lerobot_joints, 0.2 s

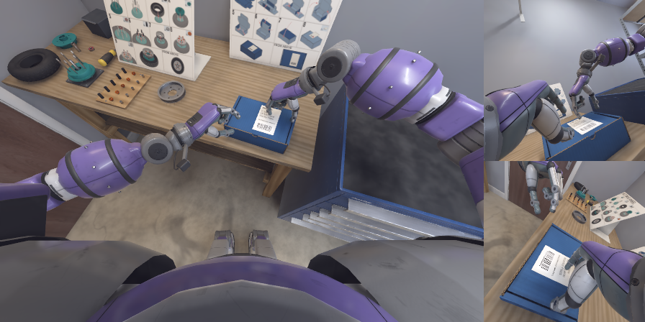R joints 65 48 -66 100 75 -61 -18, 448 -132 99, -5 -10 -99, 45 89 -11, 44, tips 15 6 124, 13 85 125, 6 44 74, -10 41 66. L joints 32 55 -60 118 83 6 -20, 383 25 138, 30 -70 -65, -60 39 -70, 20, tips 15 -23 124, 15 -71 125, 7 -44 74, -10 -40 66. Torso joints 525. Base. Head 0 66. Camera 80 0 537, 41 0 -91, 0 -100 0
{"right_j1.pos": 65.4, "right_j2.pos": 47.9, "right_j3.pos": -66.3, "right_j4.pos": 100.5, "right_j5.pos": 75.4, "right_j6.pos": -60.9, "right_j7.pos": -18.0, "right_grip.pos": 46, "right_thumb_x.pos": 14.9, "right_thumb_y.pos": 5.6, "right_thumb_z.pos": 124.5, "right_index_x.pos": 13.4, "right_index_y.pos": 85.2, "right_index_z.pos": 125.5, "right_middle_x.pos": 6.1, "right_middle_y.pos": 43.7, "right_middle_z.pos": 74.4, "right_ring_x.pos": -10.0, "right_ring_y.pos": 40.5, "right_ring_z.pos": 66.2, "left_j1.pos": 32.0, "left_j2.pos": 54.9, "left_j3.pos": -60.0, "left_j4.pos": 117.8, "left_j5.pos": 82.6, "left_j6.pos": 5.9, "left_j7.pos": -19.9, "left_grip.pos": 20, "left_thumb_x.pos": 14.7, "left_thumb_y.pos": -22.9, "left_thumb_z.pos": 124.0, "left_index_x.pos": 15.3, "left_index_y.pos": -70.8, "left_index_z.pos": 125.4, "left_middle_x.pos": 6.6, "left_middle_y.pos": -44.1, "left_middle_z.pos": 74.5, "left_ring_x.pos": -10.0, "left_ring_y.pos": -40.3, "left_ring_z.pos": 66.1, "t1.pos": 524.6, "forward.pos": 0.0, "left.pos": 0.0, "turn_left.pos": 0.0, "pan.pos": -0.1, "tilt.pos": 65.8}

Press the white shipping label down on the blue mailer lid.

{"right_j1.pos": 64.0, "right_j2.pos": 48.4, "right_j3.pos": -67.0, "right_j4.pos": 102.9, "right_j5.pos": 73.5, "right_j6.pos": -60.1, "right_j7.pos": -15.7, "right_grip.pos": 46, "right_thumb_x.pos": 14.9, "right_thumb_y.pos": 5.7, "right_thumb_z.pos": 124.5, "right_index_x.pos": 14.4, "right_index_y.pos": 87.0, "right_index_z.pos": 125.5, "right_middle_x.pos": 6.1, "right_middle_y.pos": 43.7, "right_middle_z.pos": 74.2, "right_ring_x.pos": -10.0, "right_ring_y.pos": 40.6, "right_ring_z.pos": 65.9, "left_j1.pos": 52.3, "left_j2.pos": 64.0, "left_j3.pos": -79.6, "left_j4.pos": 118.7, "left_j5.pos": 64.1, "left_j6.pos": 9.4, "left_j7.pos": 8.4, "left_grip.pos": 22, "left_thumb_x.pos": 14.7, "left_thumb_y.pos": -20.5, "left_thumb_z.pos": 124.0, "left_index_x.pos": 14.3, "left_index_y.pos": -72.7, "left_index_z.pos": 125.3, "left_middle_x.pos": 6.6, "left_middle_y.pos": -44.0, "left_middle_z.pos": 74.5, "left_ring_x.pos": -9.9, "left_ring_y.pos": -40.3, "left_ring_z.pos": 66.2, "t1.pos": 524.7, "forward.pos": -0.1, "left.pos": 0.0, "turn_left.pos": 0.0, "pan.pos": -0.1, "tilt.pos": 65.8}
